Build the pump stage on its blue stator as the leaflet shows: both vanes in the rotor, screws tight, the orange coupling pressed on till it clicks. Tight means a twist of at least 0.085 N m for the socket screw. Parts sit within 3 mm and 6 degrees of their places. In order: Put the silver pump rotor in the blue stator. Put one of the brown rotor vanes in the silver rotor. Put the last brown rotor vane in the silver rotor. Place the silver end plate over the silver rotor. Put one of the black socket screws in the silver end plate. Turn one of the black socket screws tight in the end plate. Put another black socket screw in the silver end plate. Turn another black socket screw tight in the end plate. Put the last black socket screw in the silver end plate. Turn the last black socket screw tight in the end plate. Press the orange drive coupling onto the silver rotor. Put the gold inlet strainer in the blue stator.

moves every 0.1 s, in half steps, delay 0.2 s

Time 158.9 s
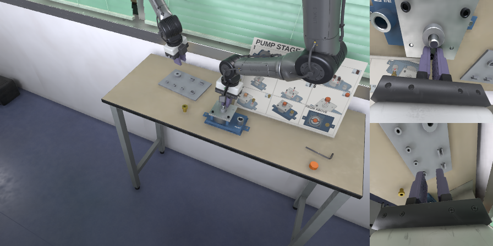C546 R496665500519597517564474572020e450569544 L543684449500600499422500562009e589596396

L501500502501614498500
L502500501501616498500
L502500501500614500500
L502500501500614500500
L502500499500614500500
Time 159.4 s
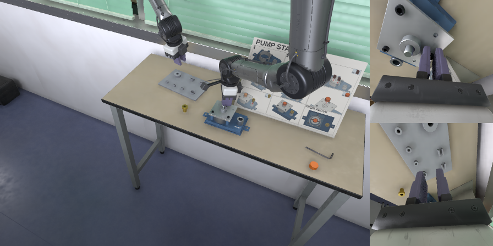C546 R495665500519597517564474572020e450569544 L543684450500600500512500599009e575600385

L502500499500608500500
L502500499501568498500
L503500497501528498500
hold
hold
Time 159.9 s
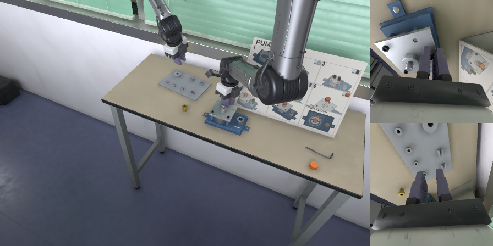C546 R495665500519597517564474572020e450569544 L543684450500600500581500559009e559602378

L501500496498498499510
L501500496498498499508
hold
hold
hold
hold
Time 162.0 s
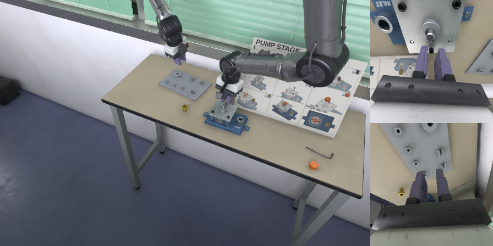C546 R496665500519597517564474572020e450569544 L544680450500600500417500556017e589596393

L500498500500380500500
L499498502500380500500
L500500500500380500500
L500500500500380500500
L500500500500382500500
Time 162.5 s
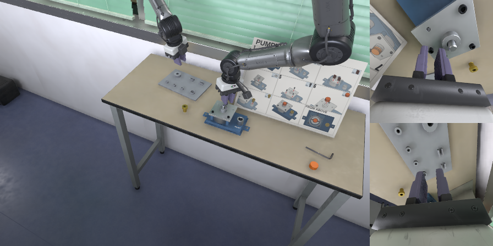C546 R496665500519597517564474572020e450569544 L544680450500600500411500455017e599590409

L499500502500380500500
L499500502498380499500
L500500500498380499500
L500498500500382500500
L500498500500380500500
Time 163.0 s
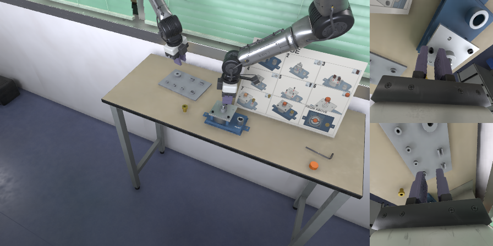C546 R496665500519597517564474572020e450569544 L544680450500600500496500400017e603582429

L500500500500380500500
L500502500500388500500e463466575
L500514500498428499500
L500524500498472499500
L498522499
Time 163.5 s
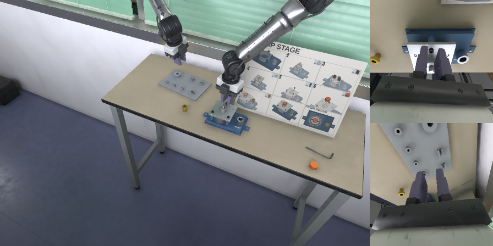C546 R496665500519597517564474572020e450569544 L544681450500600501583500444017e597572450

hold
hold
hold
L500500500500500500484
hold
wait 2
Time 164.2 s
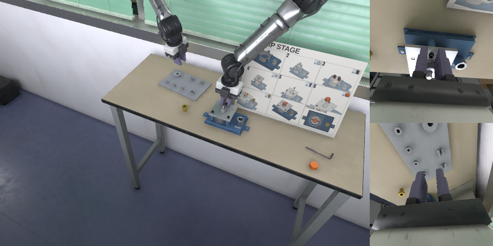C546 R496665500519597517564474572020e450569544 L544684450500600500585500448017e593573452

hold
hold
L500500500500508500500
L500500500500546500500
L500500500500590500500
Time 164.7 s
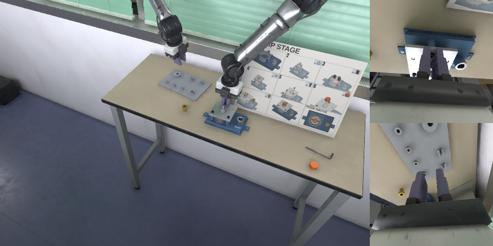C546 R496665500519597517564474572020e450569544 L544684450500600500585500448008e593573452

L500500500500614500500
L500500500500620500500
L500500500500620500500e520540412
L500500500500620500500
L500500500500618500500
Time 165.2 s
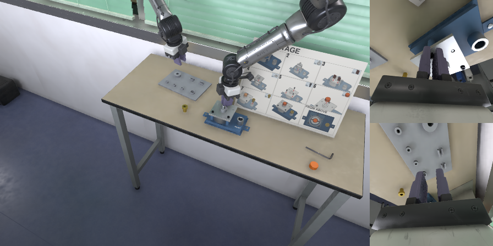C546 R496665500519597517564474572020e450569544 L544684450500600500518500402008e599579438

L500500500500618500500
L500500500500618500500
L500500500500620500500
L500500500500620500500
L500500500500618500500
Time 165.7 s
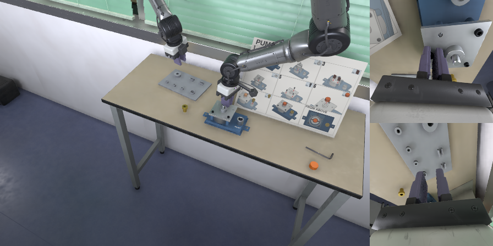C546 R496665500519597517564474572020e450569544 L544684450500600500424500436008e600588417

L500500500500618500500
L500500500500618500500
L500500500500618500500
L500500500500618500500
L498500499500618500500
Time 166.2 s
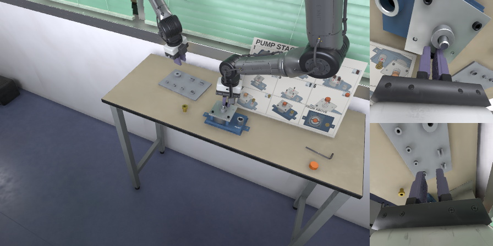C546 R496665500519597517564474572020e450569544 L544684450500600500406500535008e593595400

L498500499500620500500
L498500499500620500500
L500500500500618500500
L500500500499618502500
L499500502500618500500
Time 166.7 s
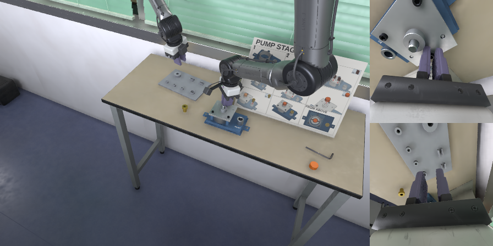C546 R496665500519597517564474572020e450569544 L544684450500600500484500599008e580599387

L499500502500620500500
L500500500500612500500
L500500500500572500500
L500500500500528500500
hold
